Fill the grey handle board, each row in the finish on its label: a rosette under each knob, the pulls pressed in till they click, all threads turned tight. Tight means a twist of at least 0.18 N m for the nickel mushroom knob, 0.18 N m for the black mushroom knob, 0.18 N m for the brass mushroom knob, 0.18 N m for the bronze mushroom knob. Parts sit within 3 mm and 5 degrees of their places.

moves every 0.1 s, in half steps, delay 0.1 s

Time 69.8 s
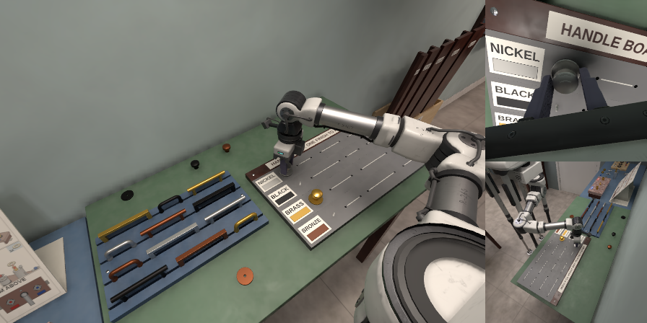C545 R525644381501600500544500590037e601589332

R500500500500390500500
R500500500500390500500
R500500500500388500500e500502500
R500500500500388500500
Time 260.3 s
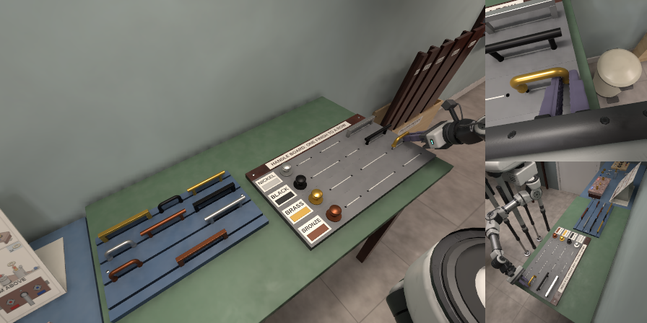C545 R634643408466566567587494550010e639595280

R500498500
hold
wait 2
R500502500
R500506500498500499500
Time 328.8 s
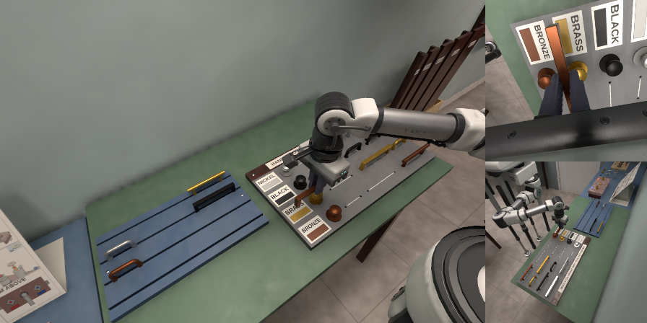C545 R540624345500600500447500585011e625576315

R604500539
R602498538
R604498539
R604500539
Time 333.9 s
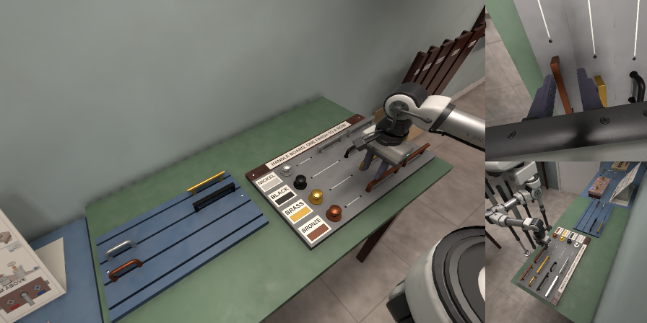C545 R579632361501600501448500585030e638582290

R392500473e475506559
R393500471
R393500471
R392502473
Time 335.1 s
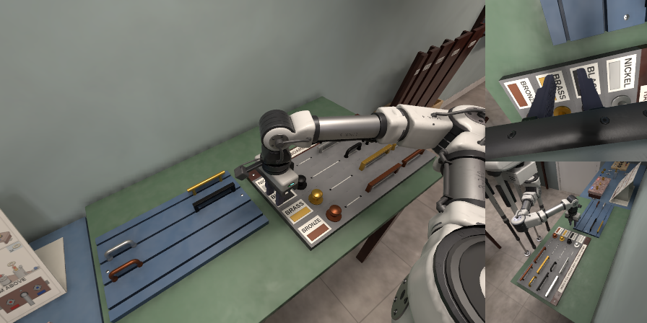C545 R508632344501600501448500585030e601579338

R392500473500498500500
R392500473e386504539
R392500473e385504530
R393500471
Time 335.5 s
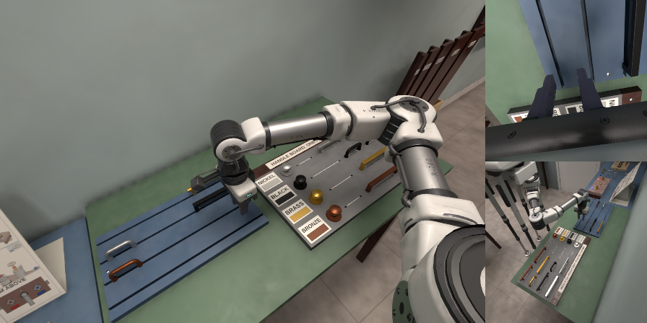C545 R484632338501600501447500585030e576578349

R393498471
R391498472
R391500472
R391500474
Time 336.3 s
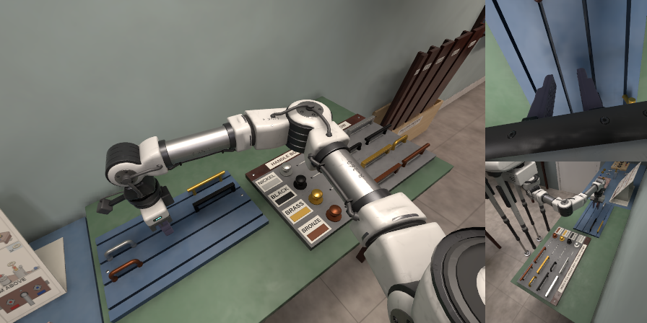C545 R437632327501600501447499585030e527576349

R392500473e402506455
R396504474e407504449
R406508477e417504447
R433514485e440510459
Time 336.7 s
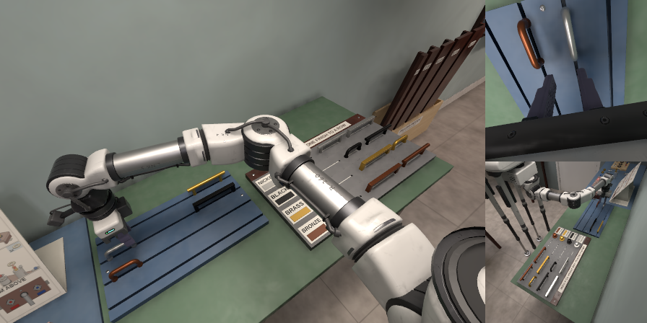C545 R414632321501600501448500585030e505576339

R463518494
R485512499
R497504501
hold
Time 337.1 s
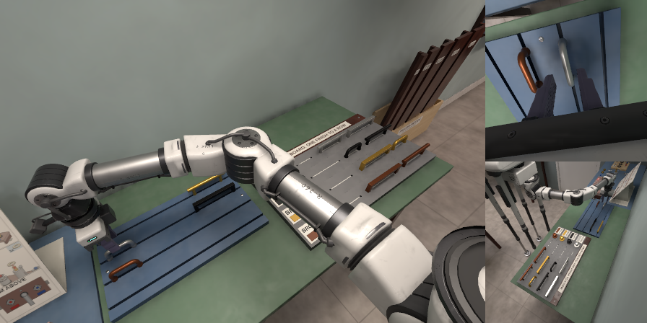C545 R406635319501600501448499585030e495578333

hold
R497512501
R495522502
R496530500
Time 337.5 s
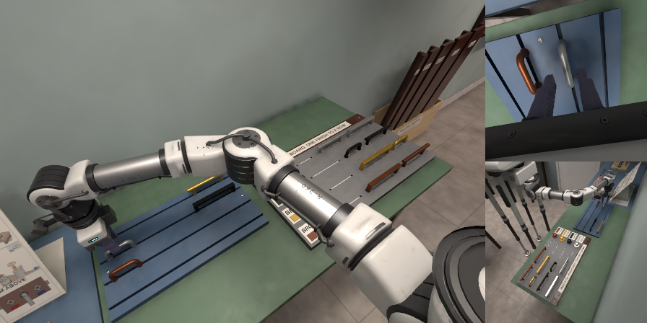C545 R406637319500600501447499585030e496579333

R497530501
R499524502
R500518500
hold
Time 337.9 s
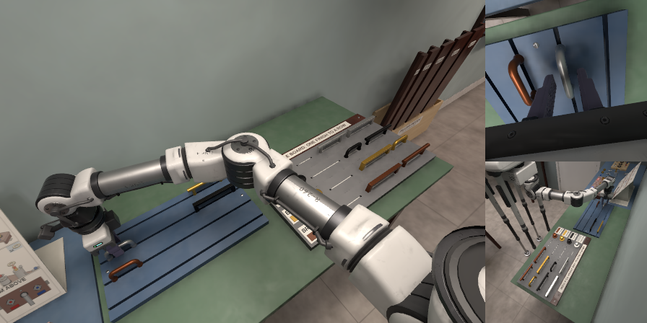C545 R406642320500600501447499585030e495582333

R500502500
R500500500500500500470
hold
R500500500
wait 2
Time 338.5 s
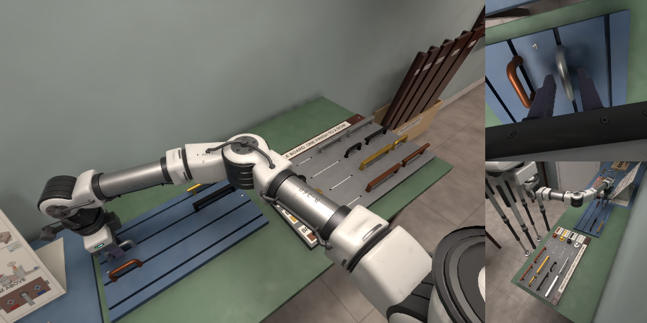C545 R406643320500600501447499585025e495582333

hold
hold
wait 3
R500486500
R502468501
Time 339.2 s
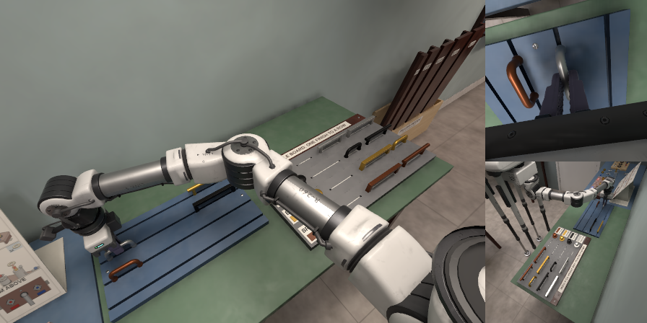C545 R406643320500600501447499585010e495582333

R511444506
R523428512
R549428528
R573444541500500500500
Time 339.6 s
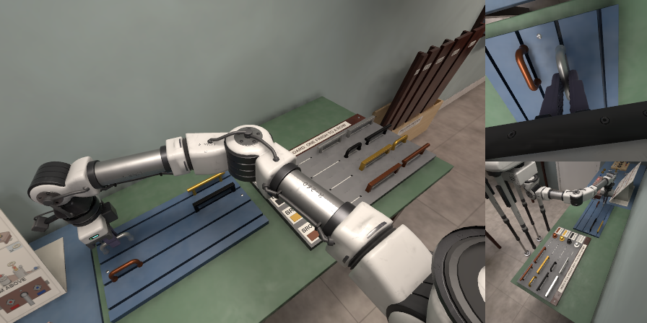C545 R408632321500600502447499585010e497577334

R588466551
R596484553
R598496554
R598500554
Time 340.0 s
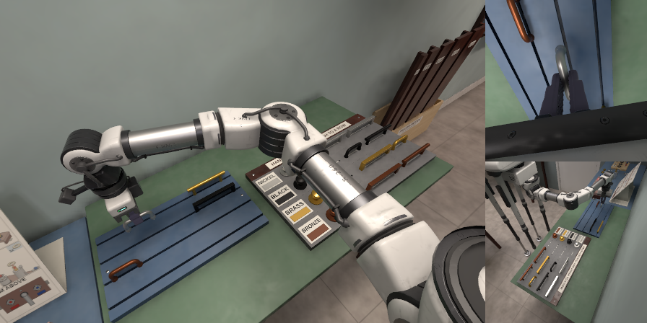C545 R426624331500600502447499585010e515572345

R598500554
R598500554e596510524
R596500553
R596500553
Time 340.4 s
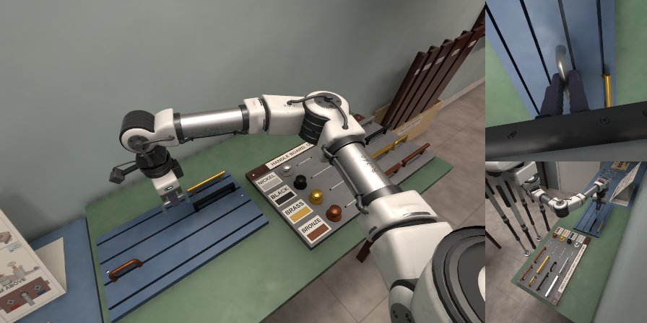C545 R448624342500600501447499585010e537573351

R598500554
R598500554
R596500553
R596500553
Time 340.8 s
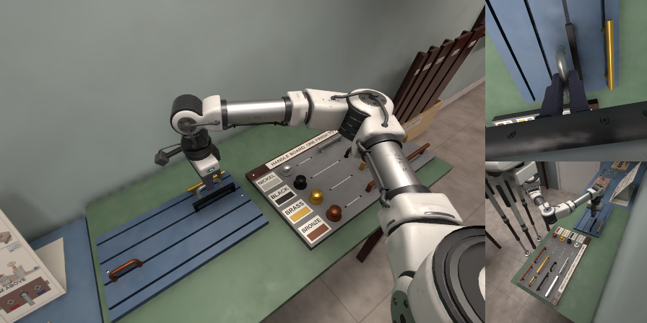C545 R469624353500600501447499585010e559574352

R596500553
R595500555
R595500555
R596500553
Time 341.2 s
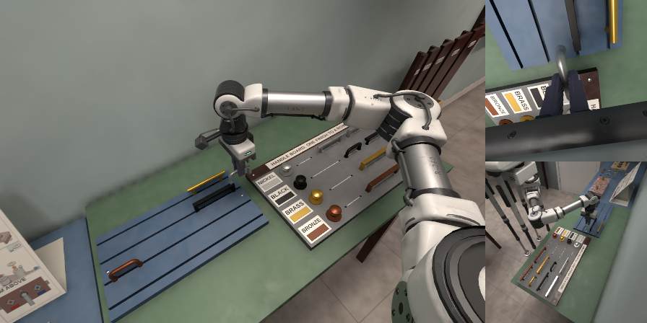C545 R490624365500600501447500585010e579575348

R598500554
R598498554501500498500e566510469
R595498555
R595502555
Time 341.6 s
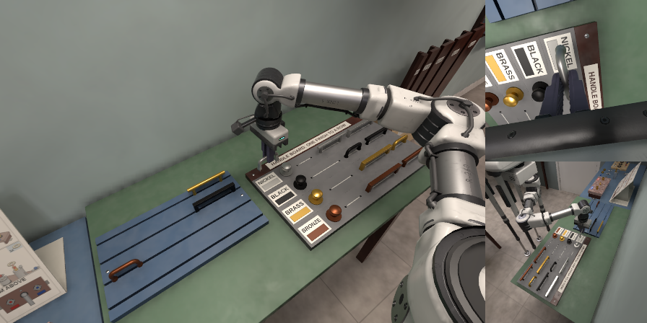C545 R512624376501600501447500585010e595576341

R596508553
R593518551
R579538544
R561554534
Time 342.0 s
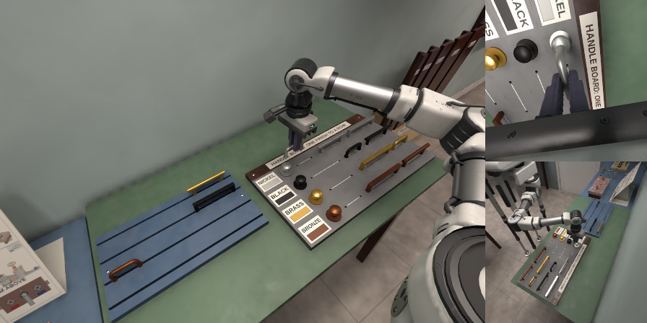C545 R533626387501600500447500585010e606578335

R534554520
R511542508
R502524501
hold
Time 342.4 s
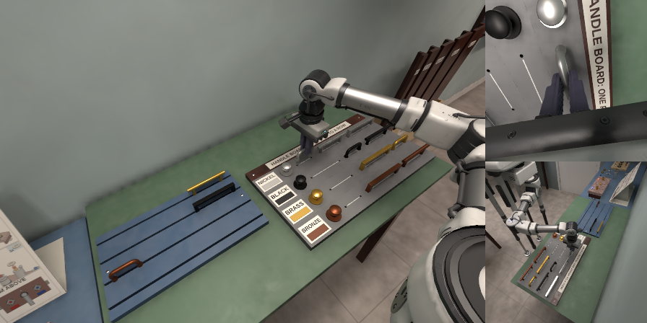C545 R542637392501600500447500585010e609583332

hold
hold
R500502500
R502506501
R502510501
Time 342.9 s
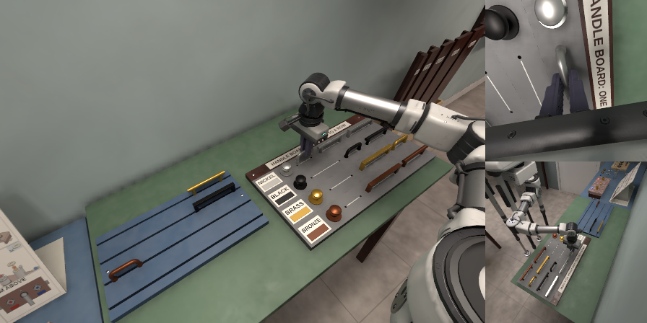C545 R542638392502600501447500585010e609584332

R503510499
R501510498
R500510500
R499510502
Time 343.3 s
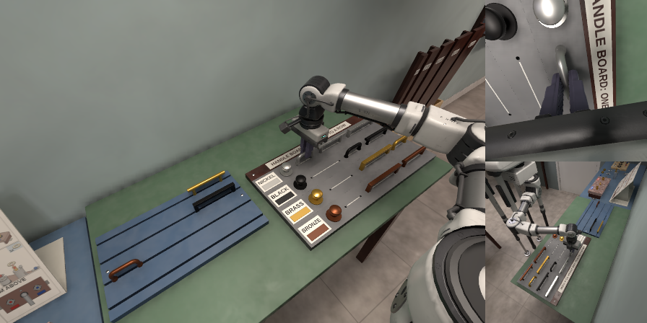C545 R542640392502600501447500585010e609585332

R500514500
R500512500
R500510500
R500510500
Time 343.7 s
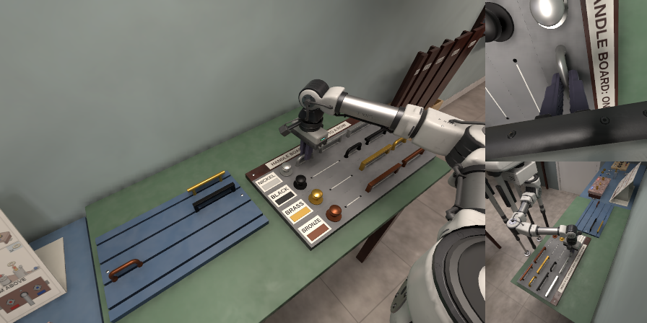C545 R542643392502600501447500585010e609586332

R500514500
R500520500
R501522498499502502500
R501526498
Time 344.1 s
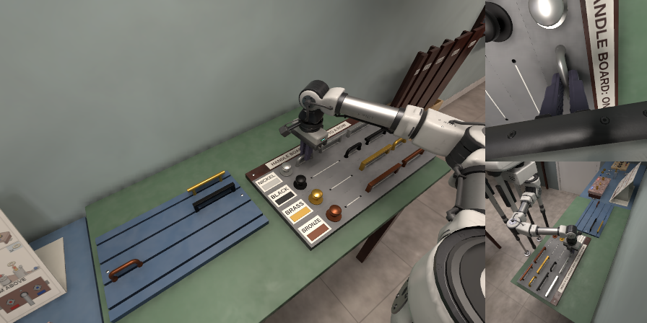C545 R542643392501600501447500585010e609586332

R500502500498500499500
hold
hold
hold
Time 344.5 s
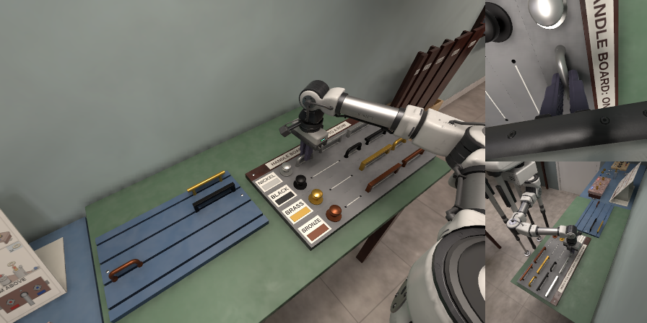C545 R542643392501600501447500585010e609586331

hold
hold
R501498498
R501498498500500500517
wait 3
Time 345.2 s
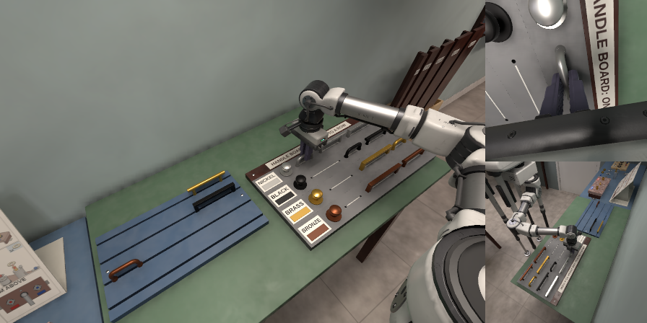C545 R542643392501600501447500585010e610586331

hold
hold
hold
hold
R498480499
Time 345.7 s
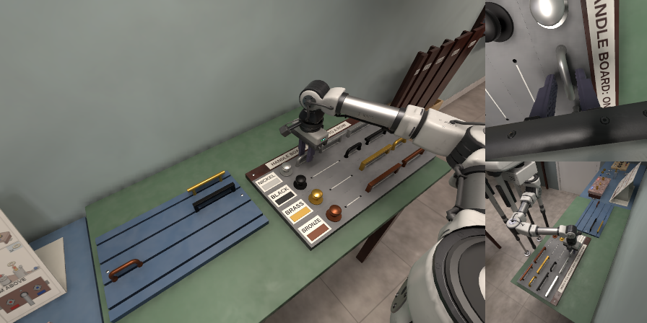C545 R543643392501600501447500585027e610586331

R493462496500500500503
R465452484
R437456469
R414472457
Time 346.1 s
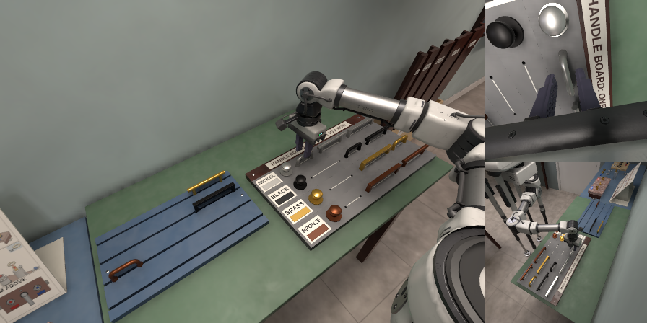C545 R537635390501600501448500585027e609582332

R403488453
R399498451
R401500452e440508536
R401500452e434508535
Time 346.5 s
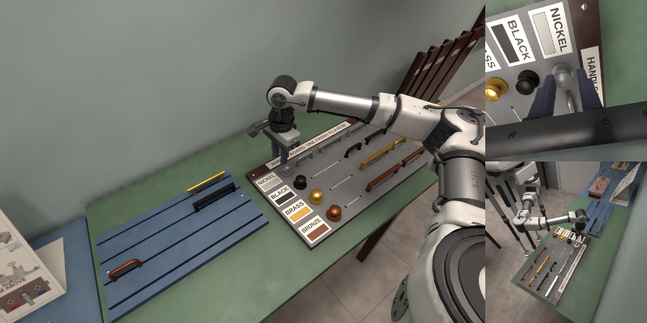C545 R516632380501600501448500585030e599580339

R399502451
R400502449
R400500449
R401500452
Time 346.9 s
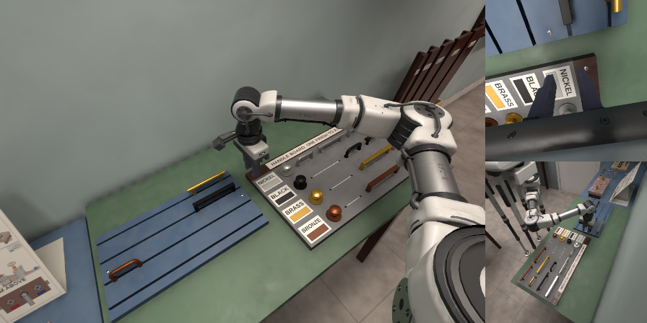C545 R494632370501600501447500585030e584580347

R401500452
R404502454
R413506459
R439512470
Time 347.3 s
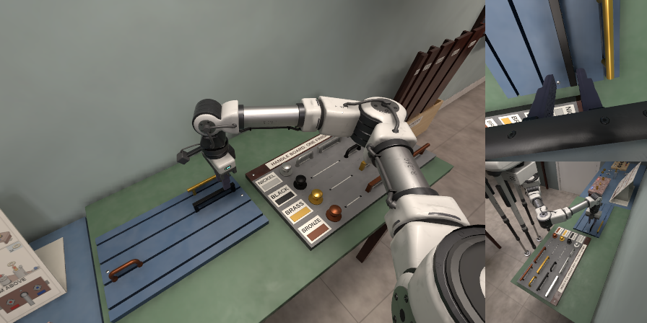C545 R473633360501600501448500585030e565579352

R465516484
R488512493
hold
hold
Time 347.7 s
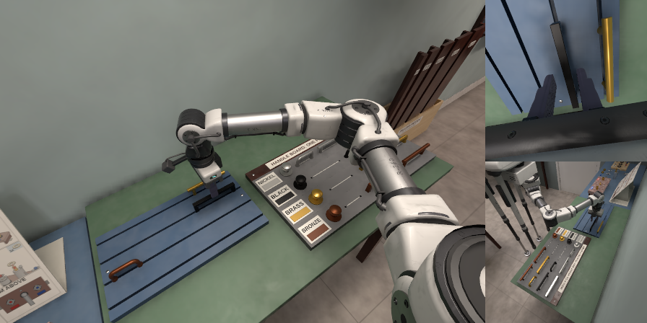C545 R466635357501600501448499585030e556580352

R500500500
R500502500
R499512502
R497522501
R498528499
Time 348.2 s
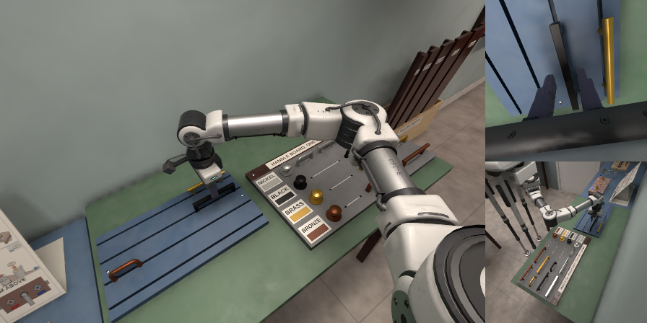C545 R466637357501600501448499585030e556580352

R500530500498500499500e498526499
R500524500e503522499
R500518500
hold
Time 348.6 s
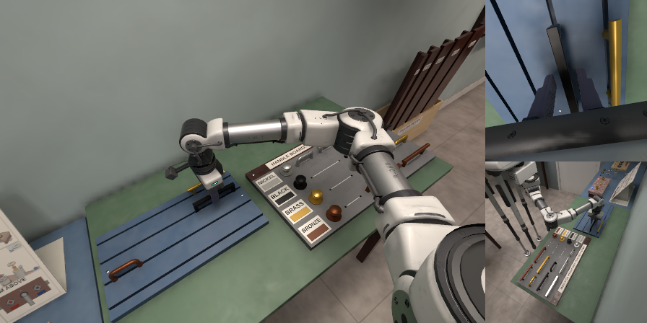C545 R466643357501600500447500585030e556585352

hold
R500500500500500500470
hold
hold
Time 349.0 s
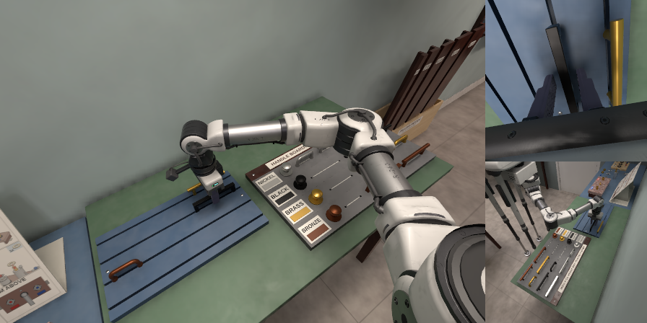C545 R466643357501600501447500585028e556585352

hold
hold
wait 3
R500484500
R502468501
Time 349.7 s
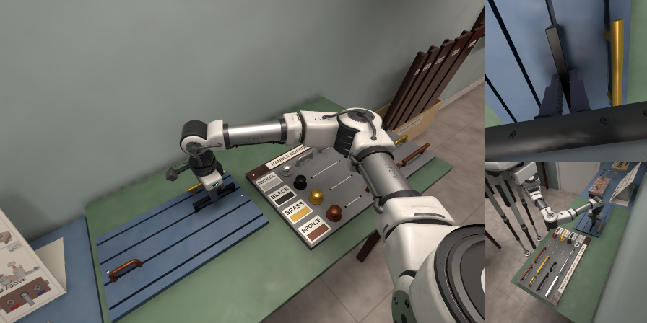C545 R466643357501600500447500585011e556585352

R512444504e511480501
R526428507
R553430515
R578442523
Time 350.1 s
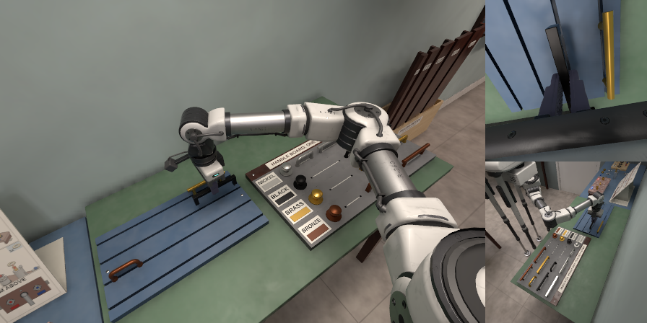C545 R468633357501600501447500585011e558581352

R596466528
R604484530500500500500
R608496532
R608500530
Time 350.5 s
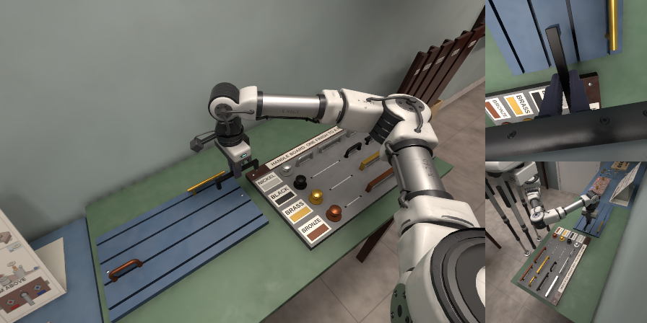C545 R488624363501600501448500585011e577577349

R607500529
R606498531
R606498531e578492455
R606500531e574476451
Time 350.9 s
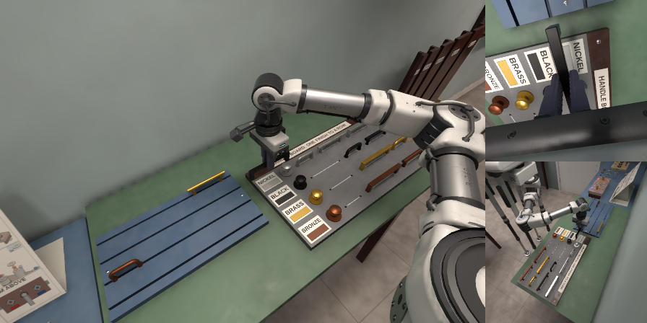C545 R512624369501600500447500585011e597578341

R606500531e567482450
R606500531
R606506531
R602516529
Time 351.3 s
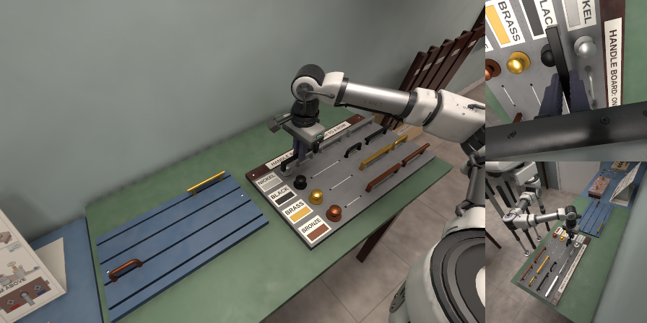C545 R535624375501600500447500585011e612576329

R586538525
R567554519
R539554512
R515542506
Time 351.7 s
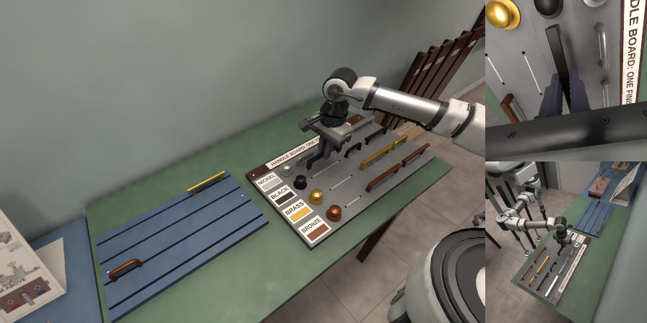C545 R554632380501600500447501585011e621580320

R502524501
hold
hold
hold
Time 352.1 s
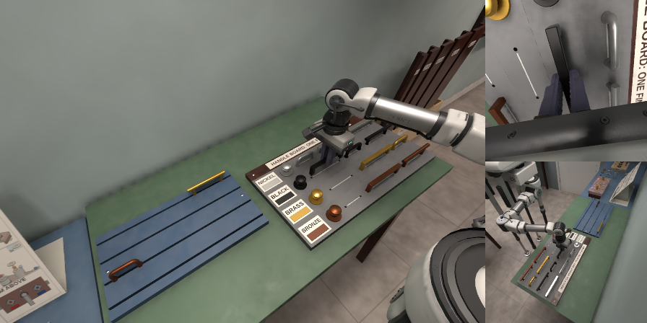C545 R556638381501600500447500585011e622583319

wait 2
R502502501
R505506503498500499500
R504510502
R500510500
R500510500
